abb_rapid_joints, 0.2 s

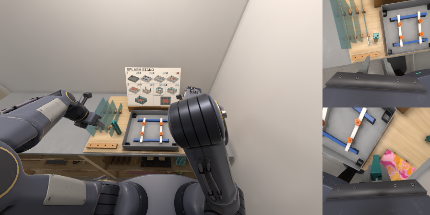R joints -63 49 -73 103 30 61 -54, 440 -145 180, 0 1 -100, 60 -80 0, 24. L joints -93 18 -120 114 9 55 -47, 367 328 261, 25 -7 -97, -26 -97 0, 36. Torso joints 577. Base. Head 0 47. Camera 52 1 730, 68 0 -73, 0 -100 0
T_ROB_R: MoveAbsJ [-62.6,48.6,-72.6,103.0,30.1,60.8,-54.2], vmax, fine, tool0;
T_ROB_R: g_MoveTo 23.6;
T_ROB_L: MoveAbsJ [-92.9,17.7,-120.2,114.0,9.2,54.9,-47.4], vmax, fine, tool0;
T_ROB_L: g_MoveTo 36.4;
Set_torso [576.8];
Set_base [0.0,0.0,0.0];
Set_head [0.0,47.0];

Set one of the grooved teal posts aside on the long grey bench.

T_ROB_R: MoveAbsJ [-63.6,44.6,-74.1,101.4,25.6,64.0,-58.4], vmax, fine, tool0;
T_ROB_R: g_MoveTo 0.4;
T_ROB_L: MoveAbsJ [-92.8,17.6,-120.0,114.0,9.1,54.8,-47.3], vmax, fine, tool0;
Set_base [-0.1,0.0,0.0];
